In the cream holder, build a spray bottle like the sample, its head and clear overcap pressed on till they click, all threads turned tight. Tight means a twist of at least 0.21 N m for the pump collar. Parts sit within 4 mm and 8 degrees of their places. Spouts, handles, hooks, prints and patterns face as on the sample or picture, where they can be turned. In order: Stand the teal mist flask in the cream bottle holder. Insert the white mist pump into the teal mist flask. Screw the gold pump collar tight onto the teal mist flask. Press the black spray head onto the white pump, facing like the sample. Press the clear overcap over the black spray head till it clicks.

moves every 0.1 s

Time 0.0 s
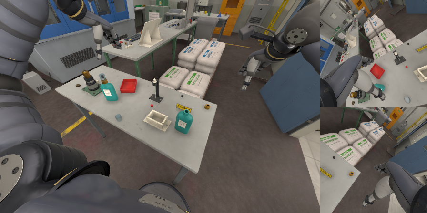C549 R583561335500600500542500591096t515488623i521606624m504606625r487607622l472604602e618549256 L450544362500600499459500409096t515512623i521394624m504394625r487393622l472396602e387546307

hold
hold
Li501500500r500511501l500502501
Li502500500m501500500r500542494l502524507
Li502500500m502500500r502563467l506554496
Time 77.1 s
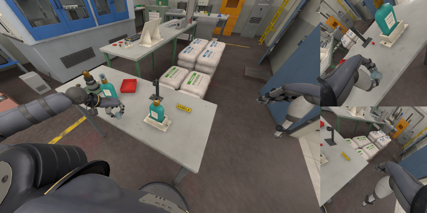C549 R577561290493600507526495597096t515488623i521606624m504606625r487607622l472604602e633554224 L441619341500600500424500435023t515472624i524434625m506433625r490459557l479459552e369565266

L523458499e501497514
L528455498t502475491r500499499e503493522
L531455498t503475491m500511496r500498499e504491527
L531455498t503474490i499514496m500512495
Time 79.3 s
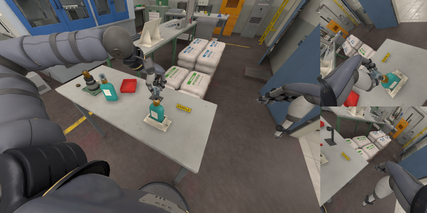C549 R577561290493600507526495597096t515488623i521606624m504606625r487607622l472604602e633554224 L497573336500600500424500435022t515471624i524434625m506433625r490457556l478459551e397533314

L498513501t503472489m500514494
L498518501
L499519500t503473490m500513495
L500517500
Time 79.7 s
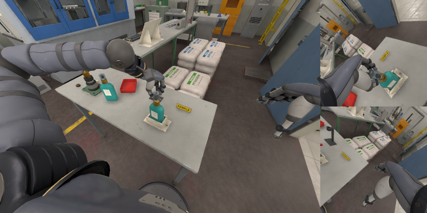C549 R577561290493600507526495597096t515488623i521606624m504606625r487607622l472604602e633554224 L496581336500600500424500435023t516471624i523433625m506433625r490457556l478459551e397535314

L501513500
L501511500t502474490i498515495m500512495
L500510499
L499510499
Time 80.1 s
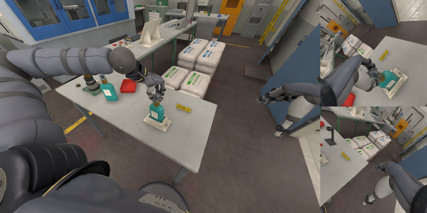C548 R577561290493600507526495597096t515488623i521606624m504606625r487607622l472604602e633554224 L496584337500600501424501435024t515472624i523434625m506434624r490457556l478459551e397537315

L499512500t502471489i498515495m500513495
L499512500t503467487i498516495m500514495
L499510500i498516495m499515494
L500503500
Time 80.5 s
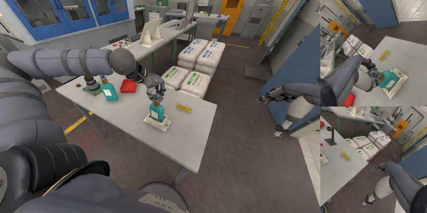C548 R577561290493600507526495597096t515488623i521606624m504606625r487607622l472604602e633554224 L496584337501600501424501435023t515473624i523434625m506434624r490457556l478459551e396538316

L500496500e501493499
L499491501e500493498
L499488500
L500491499
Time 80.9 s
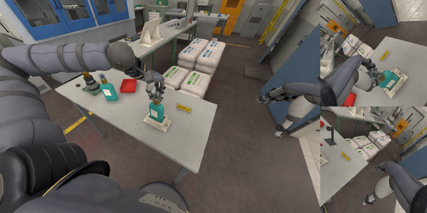C549 R577561290493600507526495597096t515488623i521606624m504606625r487607622l472604602e633554224 L496581336500600500424500435024t515472624i523434625m506434625r490457556l478459551e396535314

hold
hold
Lt503469488m500515494
hold
hold
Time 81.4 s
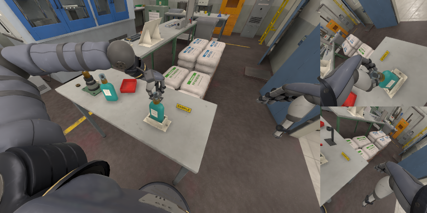C549 R577561290493600507526495597096t515488623i521606624m504606625r487607622l472604602e633553224 L496580336500600500424500435024t515472624i523434625m506434625r490457556l478459551e397535314

L500504500500497500500t503472490i498514496m500513495
L500508500500495500500t502476492i499512497m500511496
L500509500500495500500t502480494i499510497m500509497
L500507500500497500500t501485496i499508498m500507498
